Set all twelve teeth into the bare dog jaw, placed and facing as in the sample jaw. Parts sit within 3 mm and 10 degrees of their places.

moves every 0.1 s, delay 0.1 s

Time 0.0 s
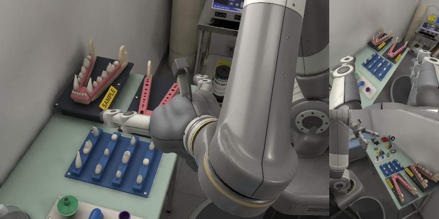C544 R501602358467547582593501537152t500408676i530590678m500590678r470590678e551536390

hold
B495500500
B482500500
B471500500
B468500500
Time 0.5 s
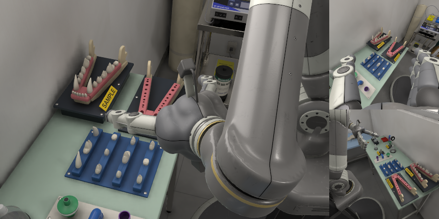C544 R508603358467547582593501537152t500408676i530590678m500590678r470590678e558536390

B478500500
hold
hold
hold
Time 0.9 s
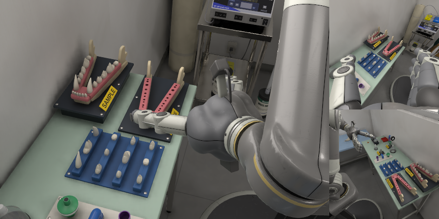C544 R513603358467547582593501537152t500408676i530590678m500590678r470590678e564536390

hold
hold
hold
hold
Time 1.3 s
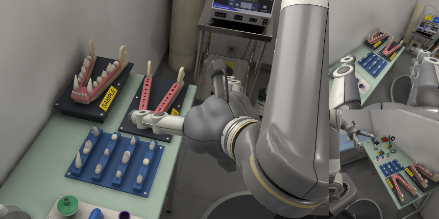C544 R513603358467547582593501537152t500408676i530590678m500590678r470590678e564536390

hold
hold
hold
R500501501
R500502501500501499500
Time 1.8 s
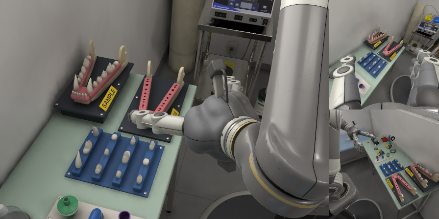C544 R513603358467547582593501537152t500408676i530590678m500590678r470590678e564537390

R500502501500501498500
R500503502501501497500
R501504503501501496500e501500497
R501505503500502496500e501499497
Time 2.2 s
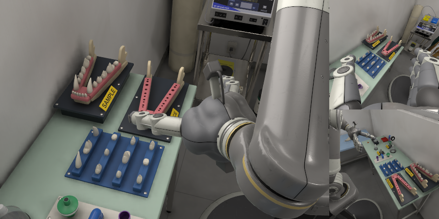C544 R513604359471548583594496535152t500408676i530590678m500590678r470590678e563537389

R501506503500502496500e500500497
R500507503500502495500e499500496
R501507503500502494500e499500496
R501508504500503494500e499501496
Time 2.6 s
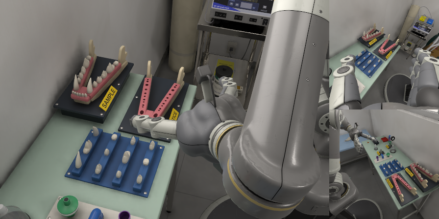C544 R514607360477549584594489532152t500408676i530590678m500590678r470590678e563537388

R501509505500503494500e499501496
R501509505500503493500e499500495
R502509504499504492500e499500495
R502509504499504492500e500501495
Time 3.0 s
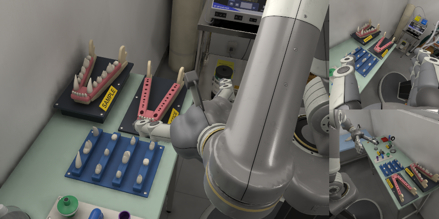C544 R515611362487551585594479527152t500408676i530590678m500590678r470590678e563537385

R502510505499504492500e500500495
R503510505498505492500e500500494
R503510505497505492500e500500494
R503511504497505492500e501500494
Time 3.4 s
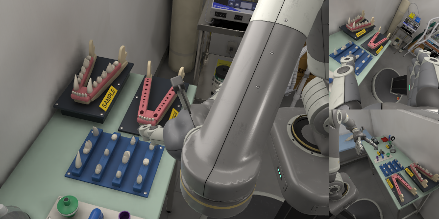C544 R516616364500554584592468521152t500408676i530590678m500590678r470590678e563537383

R503511504496506492500e500500494
R503511503496506492500e501500494
R503510503495506493500e502500494
R503510503494506493500e502500494
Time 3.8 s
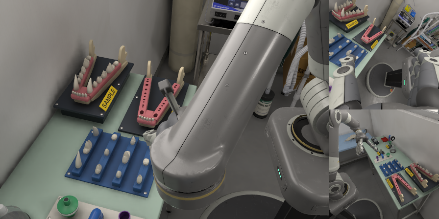C544 R518621366514558580589458515152t500408676i530590678m500590678r470590678e563537380

R502510502494507494500e502500493
R501510501493507495500e502500493
R501509500492507495500e503499494
R501508500492508495500e503499494
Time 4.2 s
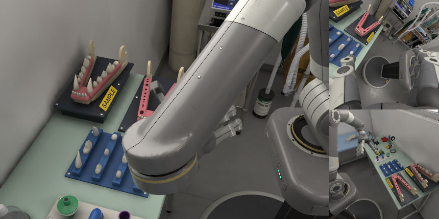C544 R519626366528563572586451510152t500408676i530590678m500590678r470590678e563537377

R500508499491508496500e503499494
R498508497490507498500e505499494
R497507496490507499500e505499494
R496506496490508499500e504499494
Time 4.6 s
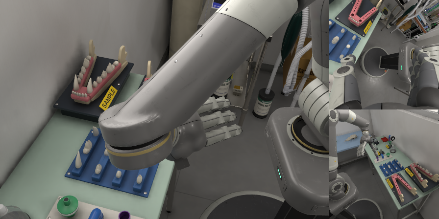C544 R518629364539571559585448507152t500408676i530590678m500590678r470590678e565537374

R494505495489508500500e505499495
R492504494488508502500e506498496
R490502494488508503500e506498496
R487501494488508504500e506498496
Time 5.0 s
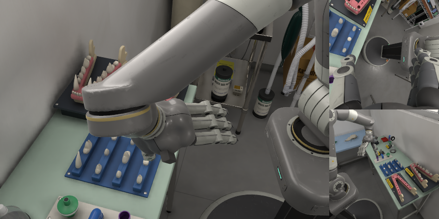C544 R515631361544580541586450505152t500408676i530590678m500590678r470590678e567537371

R486500493488507505500e507498496
R484497493488507506500e508498497
R482495493488507507500e507498497
R480495494488507508500e507498498
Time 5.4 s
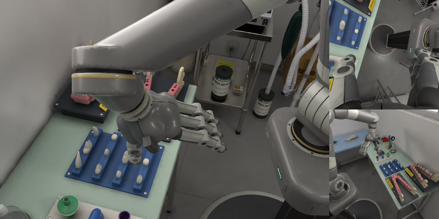C544 R508631358541589520591458504152t500408676i530590678m500590678r470590678e569536370

R479494495489507509500e507498498
R479494497490507509500e507498497
R479495499490506509500e506498496
R479497502492505509500e505499496
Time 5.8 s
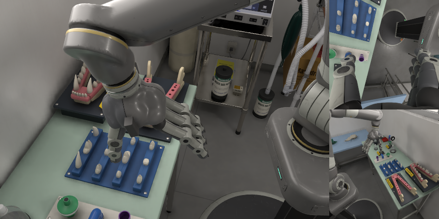C544 R498628355530595502595470500152t500408676i530590678m500590678r470590678e572536368

R480499504494505509500e504500495
R482501507495505508500e504500493
R484503509496504508500e503501492
R485505511497504508500e503501492
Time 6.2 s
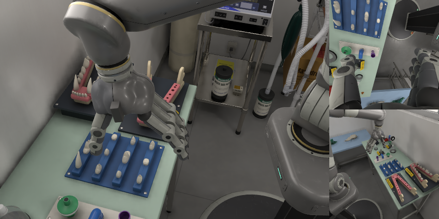C544 R490629358518598492598482495152t500408676i530590678m500590678r470590678e573536365

R486505513499504507500e503502491
R487505515500503507500e503502490
R488504515500503508500e504501490
R489502515501504508500e504501491
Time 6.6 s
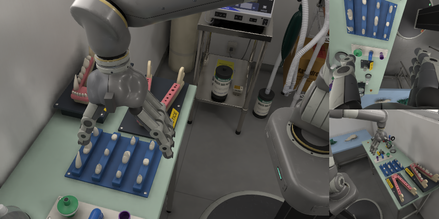C544 R483631364507599490599492490152t500408676i530590678m500590678r470590678e574537360

R489501516501504508500e504502491
R489499515501503508500e504502490
R489497515501503508500e504502491
R490496515502503508500e504502491
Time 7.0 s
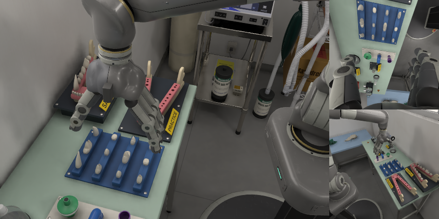C544 R478631370494599491599504484152t500408676i530590678m500590678r470590678e575538356

R491495515502503507500e505501492
R492494514502503507500e505501492
R492493514502503507500e505501492
R493492512501503507500e505502493
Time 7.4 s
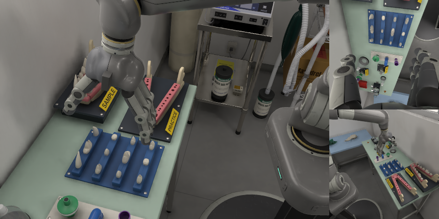C544 R474628377483598494597515480152t500408676i530590678m500590678r470590678e577538353

R493492511501502507500e505502493
R494492511502502506500e505501494
R495492511502502505500e505501495
R496493510501502505500e504501495
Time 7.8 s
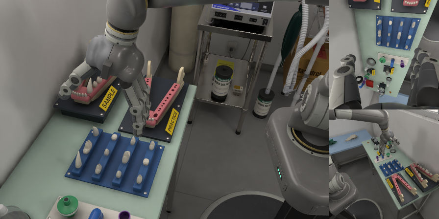C544 R471624382474597497594525477152t500408676i530590678m500590678r470590678e580539350

R496493508501502505500e504501495
R497493507501502504500e504501496
R497494506501501503500e503501496
R497495506501501503500
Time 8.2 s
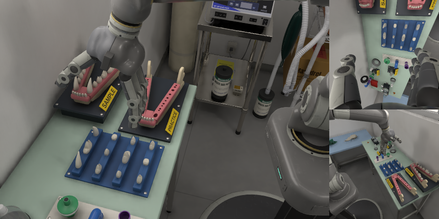C544 R469621385468595498592531475152t500408676i530590678m500590678r470590678e581539349

R498496504501501503500
R499497503
R500498502
hold
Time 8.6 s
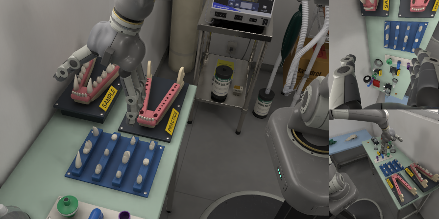C544 R468620387465594500591533475152t500408676i530590678m500590678r470590678e582539348

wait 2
Ri500504499r500504499
Ri500514494r500514494
Ri500522488r500522488
Ri500520488r500520488
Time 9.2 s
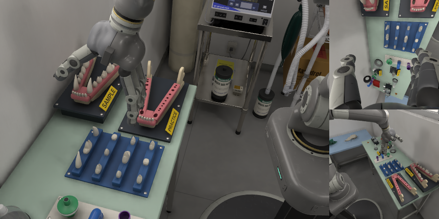C544 R468620386465594500591533475152t500408676i530599675m500590678r470599675e582539348

Ri500516489r500516489
Ri500514489r500514489
hold
hold
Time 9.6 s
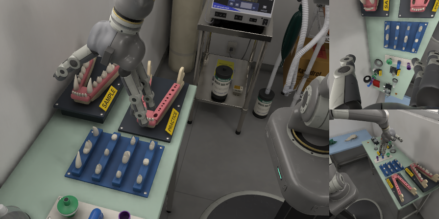C544 R468620386465594500591533475152t500407676i530621660m500590678r470621660e582539348

R499501500t500502500m500499500
Rt500510500m500490500
R499502500t500512500i500501499m500488500r500501499
R498503499t500511499m500489499
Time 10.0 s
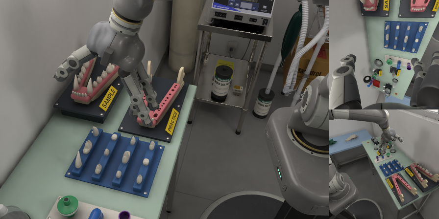C544 R468620386466594499591533475146t500414677i530624658m500583679r470624658e581539348

R496505499500500501500t500509499m500490499
R495507499t500507500m500489500
R495509498t500506500m500488500
R495510498t500507500m500488500
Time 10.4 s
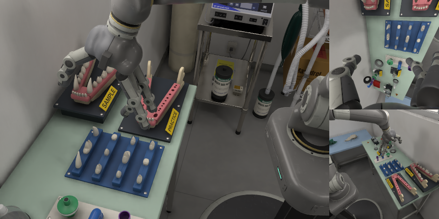C544 R466623386465594499591534475121t500424676i530625657m500569678r470625657e579540348

R494509499t500507500m500488500
R494509499t500508500m500488500
R494509498t500508499m500488500
R494509498500500501500t500509500m500488500
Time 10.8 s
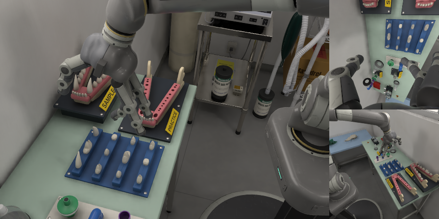C544 R464627385465594499591534475099t500432676i530625657m500555678r470625657e576542346

R494509498t500509500m500488500
R495509498t500510500m500488500
R495509498t500510500m500488500
R494509498t500510500m500488500
